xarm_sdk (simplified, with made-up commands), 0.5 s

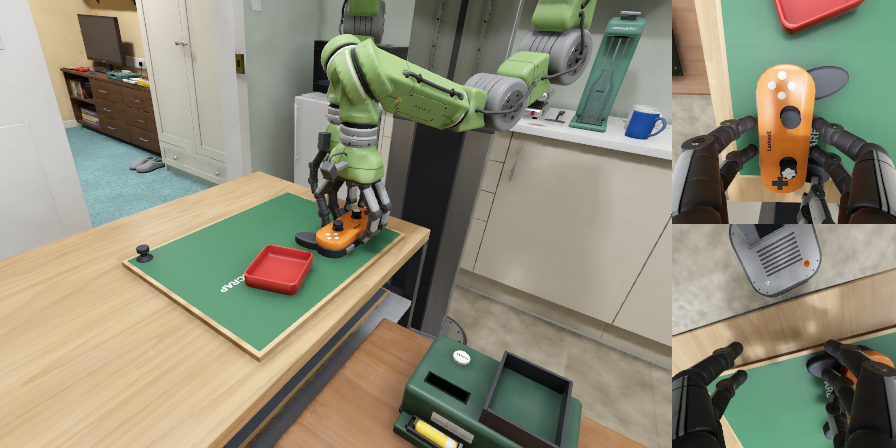R 333 -108 40, 1 0 -100, 38 92 1, 90, tips 18 -53 147, 18 53 147, -18 53 146, -18 -53 147. L 436 -29 38, 0 0 -100, -13 -99 0, 63, tips 18 40 147, 18 -39 147, -18 -39 147, -18 39 147. Base. Camera 970 197 346, -80 -38 -47, -46 89 6
right.set_servo_cartesian([332.6, -107.5, 39.9, 179.6, 0.5, 157.6])
right.set_gripper_position(607)
right.move_thumb(18.4, -53.1, 146.7)
right.move_index(18.4, 53.0, 146.7)
right.move_middle(-18.4, 52.6, 146.2)
right.move_ring(-18.4, -53.0, 146.7)
left.set_servo_cartesian([436.3, -29.0, 38.0, -180.0, 0.0, -7.7])
left.set_gripper_position(423)
left.move_thumb(18.4, 39.6, 146.6)
left.move_index(18.4, -39.1, 146.9)
left.move_middle(-18.4, -39.1, 146.9)
left.move_ring(-18.4, 39.1, 146.9)
base.move(0.0, 0.0, 0.0)

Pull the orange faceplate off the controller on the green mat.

right.set_servo_cartesian([330.5, -109.2, 27.3, 179.9, 0.2, 157.5])
right.move_thumb(18.4, -53.3, 146.7)
right.move_index(18.4, 53.1, 146.6)
right.move_middle(-18.4, 53.1, 146.6)
right.move_ring(-18.4, -53.1, 146.6)
left.set_servo_cartesian([436.4, -29.1, 37.9, -180.0, 0.0, -7.7])
left.set_gripper_position(260)
left.move_thumb(18.4, 34.4, 146.7)
left.move_index(18.4, -34.3, 147.0)
left.move_middle(-18.4, -34.3, 147.0)
left.move_ring(-18.4, 34.4, 147.0)
base.move(-0.1, 0.0, 0.0)
